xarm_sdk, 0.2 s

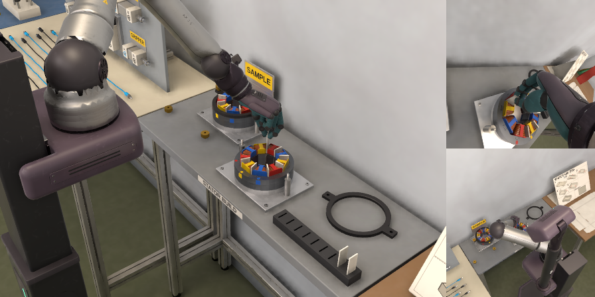R 529 -21 968, 4 -6 -100, 69 -72 7, 0, tips 15 40 124, 23 54 125, 7 54 125, -10 43 56, -22 42 50. Base. Camera -268 -969 1806, 46 67 -58, 81 -58 -2
arm.set_servo_cartesian([529.1, -21.1, 967.7, 175.7, 0.7, 43.4])
arm.set_gripper_position(0)
arm.move_thumb(15.3, 40.5, 124.4)
arm.move_index(23.3, 54.2, 125.2)
arm.move_middle(6.6, 53.6, 125.2)
arm.move_ring(-9.9, 43.1, 55.9)
arm.move_little(-21.9, 42.1, 50.5)
base.move(0.0, 0.0, 0.0)

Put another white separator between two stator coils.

arm.set_servo_cartesian([529.3, -20.7, 945.8, 175.7, 0.7, 43.4])
arm.move_thumb(17.0, 52.5, 120.4)
arm.move_index(22.0, 47.8, 122.7)
arm.move_middle(5.6, 47.6, 122.6)
arm.move_ring(-10.0, 43.3, 55.8)
arm.move_little(-21.6, 42.1, 50.4)
